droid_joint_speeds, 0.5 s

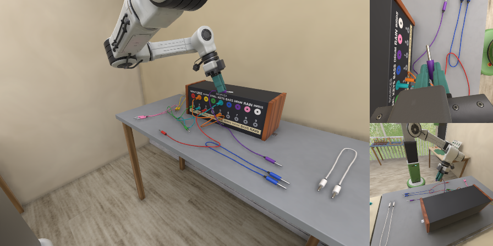R joints -88 67 94 112 -88 -81 57, 683 91 1087, 8 -42 -90, -98 -18 0, 12. Torso joints 600. Base. Camera 29 -272 1289, 67 60 -45, 65 -76 -3

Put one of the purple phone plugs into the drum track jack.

[-0.43, -0.24, 0.11, -0.16, 0.52, 0.33, -0.82, 1.00, 0.003, 0.000, 0.000, 0.000]
